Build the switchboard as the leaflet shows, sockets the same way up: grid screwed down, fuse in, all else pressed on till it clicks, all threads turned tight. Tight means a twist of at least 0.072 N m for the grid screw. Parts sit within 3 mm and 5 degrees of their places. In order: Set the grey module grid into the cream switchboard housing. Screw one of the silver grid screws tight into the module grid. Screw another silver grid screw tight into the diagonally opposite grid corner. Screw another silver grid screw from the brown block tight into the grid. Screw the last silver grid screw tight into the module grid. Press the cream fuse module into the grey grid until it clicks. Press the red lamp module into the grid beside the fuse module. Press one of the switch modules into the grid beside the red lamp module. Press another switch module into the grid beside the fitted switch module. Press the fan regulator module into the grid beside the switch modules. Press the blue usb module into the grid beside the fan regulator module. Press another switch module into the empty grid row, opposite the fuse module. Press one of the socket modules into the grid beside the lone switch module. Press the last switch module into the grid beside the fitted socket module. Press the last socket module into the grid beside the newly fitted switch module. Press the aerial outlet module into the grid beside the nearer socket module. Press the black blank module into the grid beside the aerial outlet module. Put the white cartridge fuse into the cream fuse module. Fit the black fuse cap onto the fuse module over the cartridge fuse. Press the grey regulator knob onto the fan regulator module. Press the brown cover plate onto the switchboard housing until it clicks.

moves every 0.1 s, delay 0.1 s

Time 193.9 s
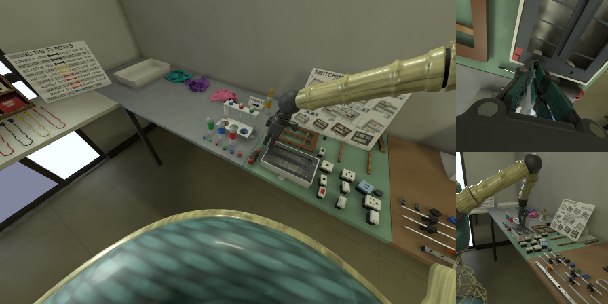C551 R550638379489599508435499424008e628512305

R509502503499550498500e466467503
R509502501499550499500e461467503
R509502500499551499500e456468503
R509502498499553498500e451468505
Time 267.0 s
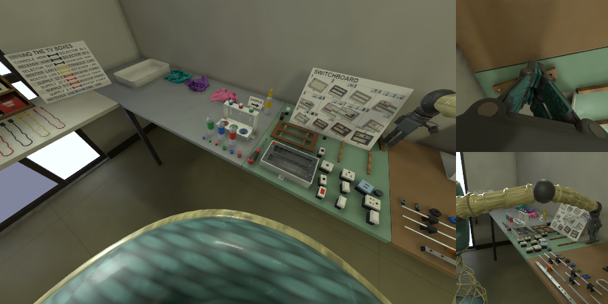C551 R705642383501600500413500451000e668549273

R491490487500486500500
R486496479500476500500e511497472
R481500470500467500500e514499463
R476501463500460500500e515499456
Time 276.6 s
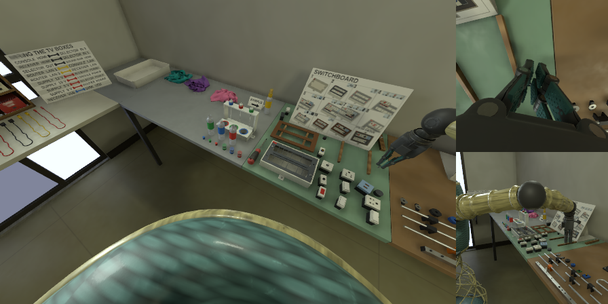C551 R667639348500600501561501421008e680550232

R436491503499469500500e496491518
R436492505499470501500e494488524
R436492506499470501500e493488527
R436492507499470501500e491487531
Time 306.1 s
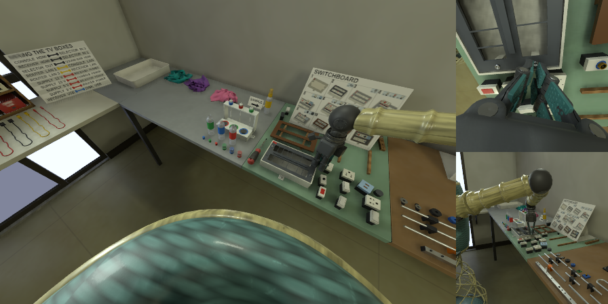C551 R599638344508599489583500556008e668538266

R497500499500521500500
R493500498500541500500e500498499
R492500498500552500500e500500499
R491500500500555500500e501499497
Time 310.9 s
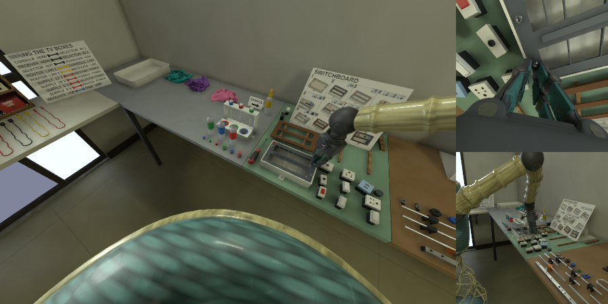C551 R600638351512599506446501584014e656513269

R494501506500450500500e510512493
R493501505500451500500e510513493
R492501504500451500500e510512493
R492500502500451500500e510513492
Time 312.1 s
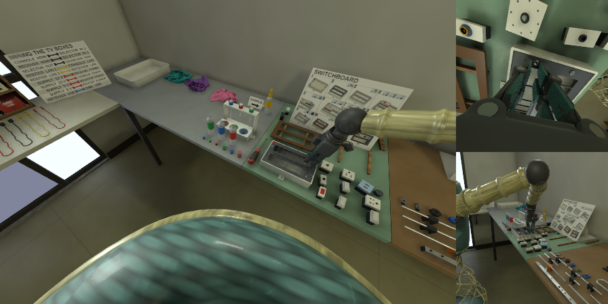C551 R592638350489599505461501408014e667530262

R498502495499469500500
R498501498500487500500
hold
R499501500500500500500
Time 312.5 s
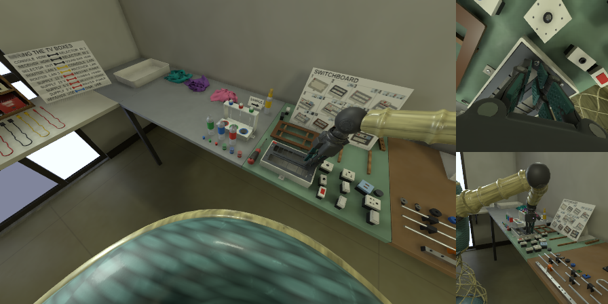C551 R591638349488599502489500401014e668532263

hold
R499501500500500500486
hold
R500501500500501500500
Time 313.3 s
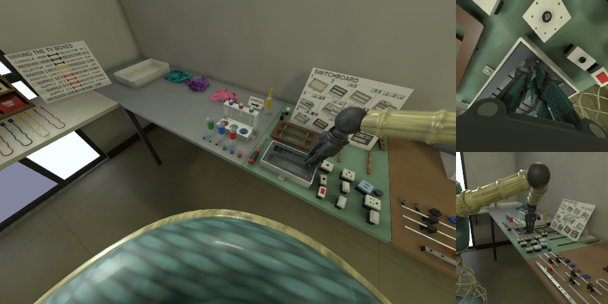C551 R591638349487599502479500402008e667531263

R504500506501545499500e497490498
R505500506500547500500e495489501
R506500505500547500500e494487502
R507500503500547500500e493487502
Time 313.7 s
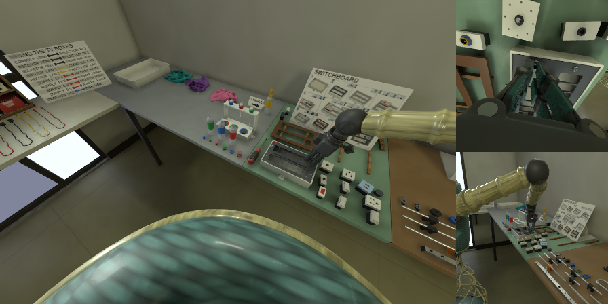C551 R593638352492599511423500437008e665527263

R507500502500544500500e489480504
R505500500499528500500e489482506
R502500499499511499500e494490504
hold
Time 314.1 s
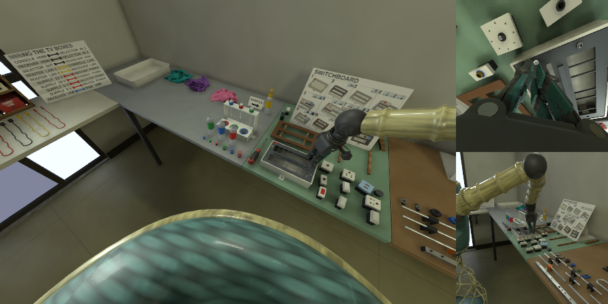C551 R595638353497599513404501473008e662521264

hold
R501500497499501500510
R501500497499501500507
hold
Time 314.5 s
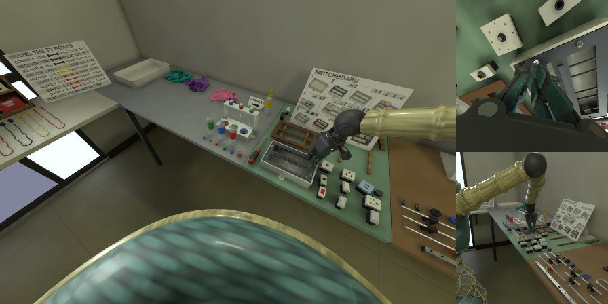C551 R595638353497599514404501474017e662520264

R501502498
R499502499499497500500
R496501498499481500500e505509498
R494500497499463500500e512520494
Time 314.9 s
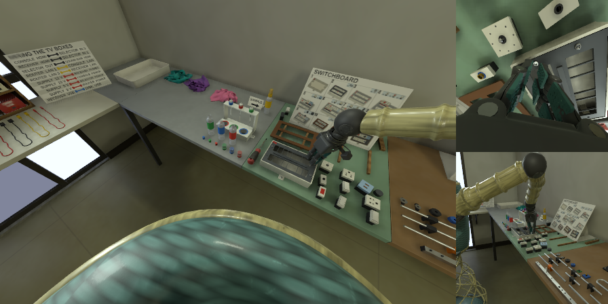C551 R594638352496599512407501463015e663521264

R494500496500454500500e512522494
R494500495500452500500e509517496
R495500494500452500500e507514498
R496501493500453500500e506513499
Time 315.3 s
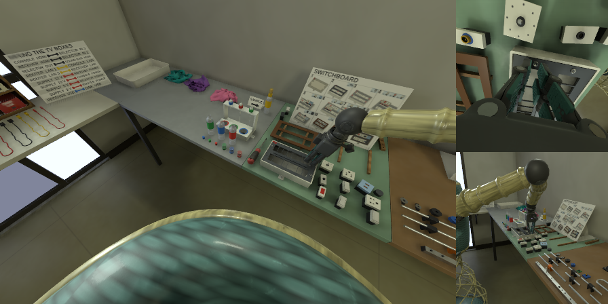C551 R592638350490599506453501412015e667529262

R497502494500460500500e504511501
R498501497500478500500
R500501499499493500500
hold
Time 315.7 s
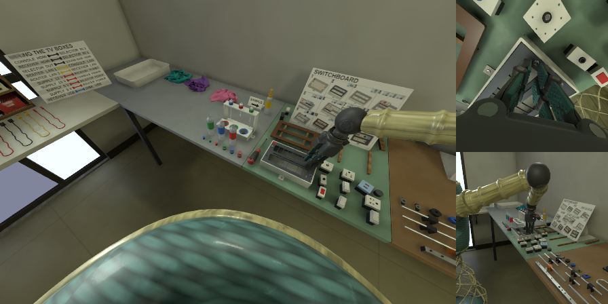C551 R591638349488599502488500401015e668532263

hold
R500501500500500500486
hold
hold
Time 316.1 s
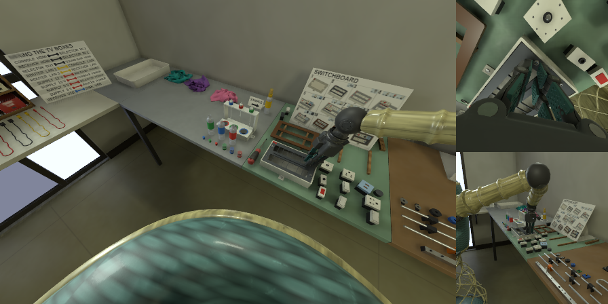C551 R591638349487599501489500401008e668532263

hold
R501500501501508500500
R502500503501525500500
R503500505500540500500e496490499
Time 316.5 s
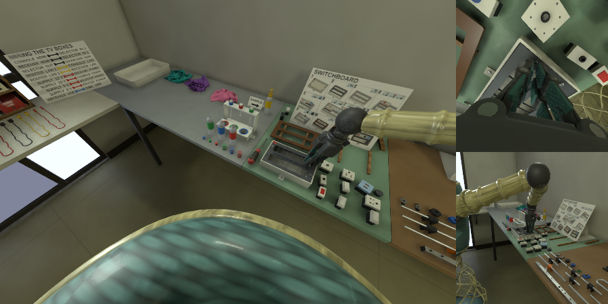C551 R591638349487599504473501404008e667531262

R505500506499546499500e495489501
R506500505500547499500e494488502
R507500504500548500500e493486502
R507500502500541500500e494488502
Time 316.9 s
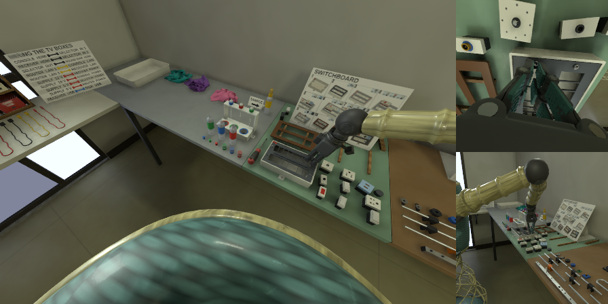C551 R594638352493599511418500443008e665526263

R504500501500523499500
hold
hold
R501500498499502500510
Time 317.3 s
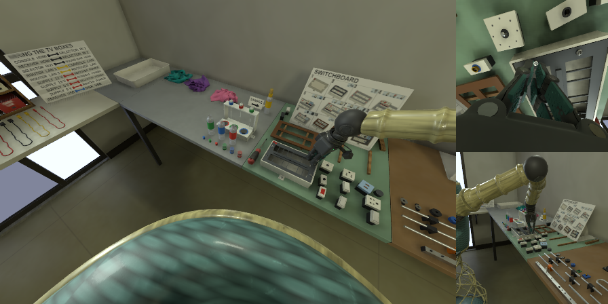C551 R594638352496599513409501459008e664524263

R501500499499501500507
hold
hold
hold
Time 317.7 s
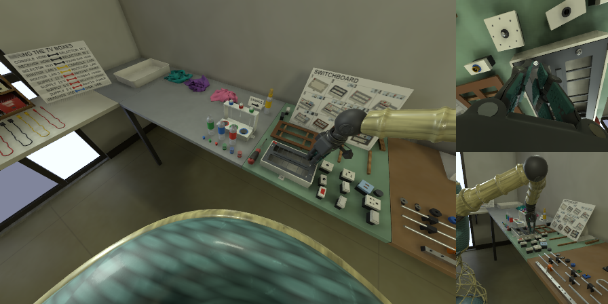C551 R594638353495599513409501459014e664524263

hold
R501500498
R501499498
hold
R499500500
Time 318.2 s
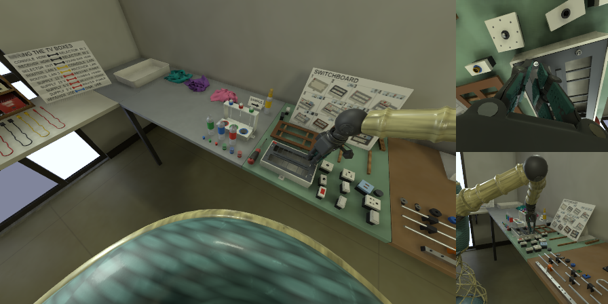C551 R595638352496599512409501460014e664524263

hold
hold
hold
R500500500500499500500
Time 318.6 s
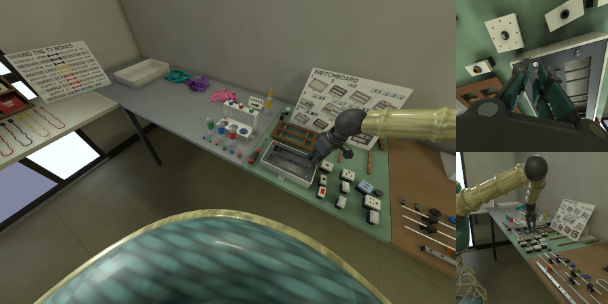C551 R594638352496599512408501460015e664524263

R497500499500485500500
R494500498500466500500e504509499
R493500497500456500500e507514498
R494500495500453500500e507515498
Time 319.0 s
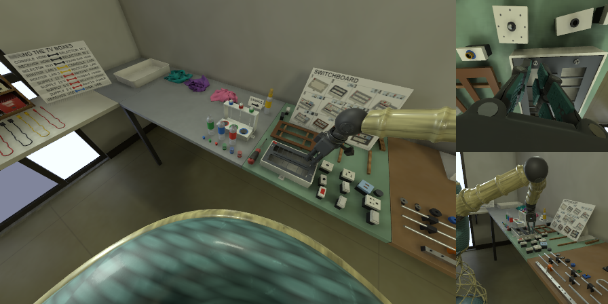C551 R593638351491599509432501426015e666527263

R496500494500453500500e506513499
R497501493500455500500e505511499
R498501495500469500500e503508500
R499501498
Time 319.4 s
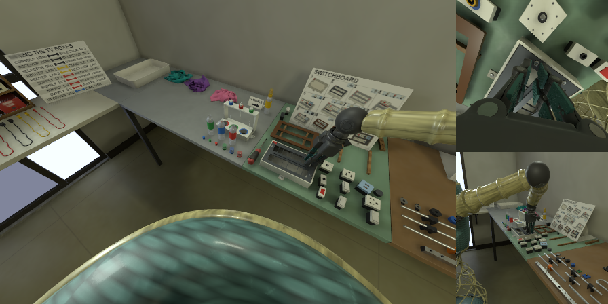C551 R591638349488599502487501401015e668532262

hold
hold
R500495500500500500509
R502490500
R509490499500501499500
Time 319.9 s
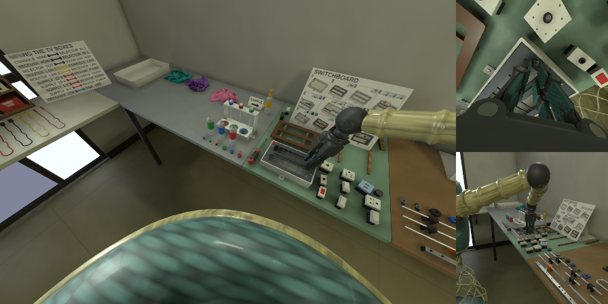C551 R591637349487599502489501401023e668531261

R518494499500502499500
R532498499499504499500e511508478
R544500499499506499500
R553502498500507499500
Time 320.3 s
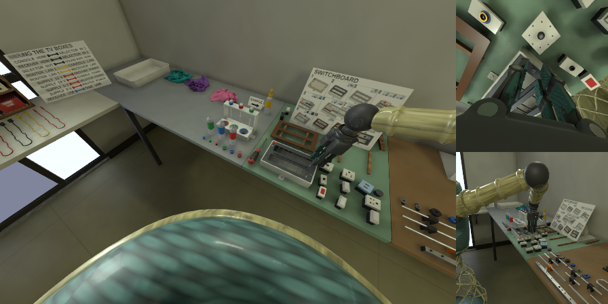C551 R602634348489599502484500401024e672533253

R557502498500507499500e513514467
R558502497500507498500e511515470
R559503498500508498500e509513473
R559502498499508498500e507512477
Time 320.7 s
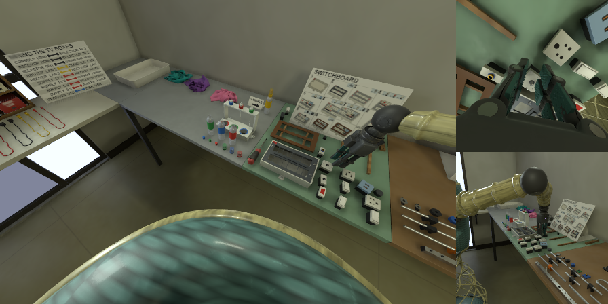C551 R626636347490599503474500403024e676540239

R559502498499507498500e506511479
R559502498500507498500e505510481
R559502498500508498500e504510485
R559502500499508498500e503508490
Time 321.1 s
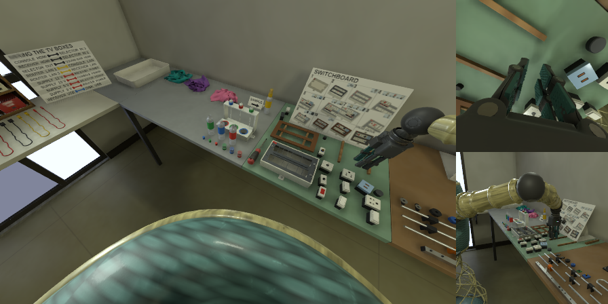C551 R652637346492600503463500407024e679545230

R558502504499508497500e501504498
R556501513499509497500e499500510
R553500522499510497500
R546499534499511497500
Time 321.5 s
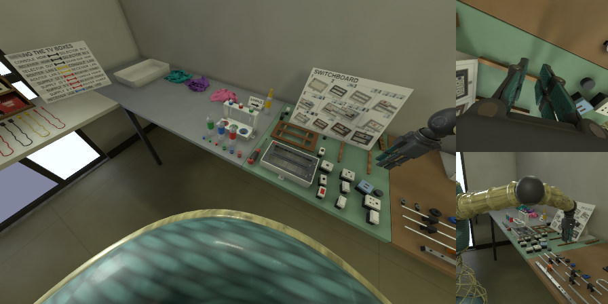C551 R677638349494600503451500413024e678545234

R540498542499512497500
R535497548499512497500e488498554
R533496551499512497500
R531497552499512498500
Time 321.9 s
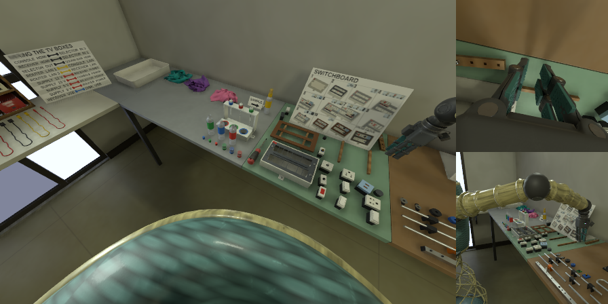C551 R695637367497600501437499422024e673544257

R528497551500512498500
R524498544500510497500
R520499536500508497500e482515544
R513503525500506498500
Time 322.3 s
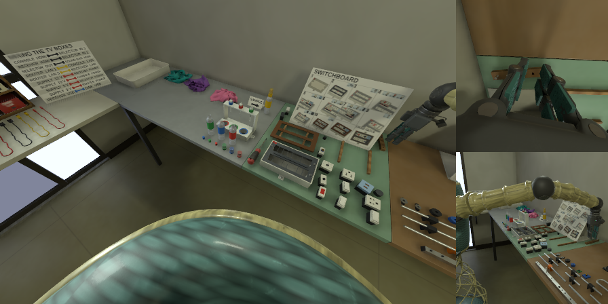C551 R707636386499600500425499433024e665549280

R507509515
R502511507
R499510502
hold
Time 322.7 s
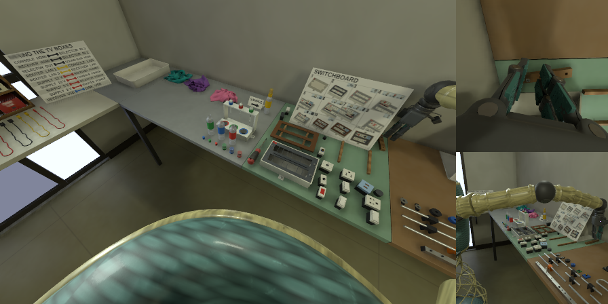C551 R710640391500600499423499436024e662553285

R499501500
hold
hold
R499503501500501500491
R498506501
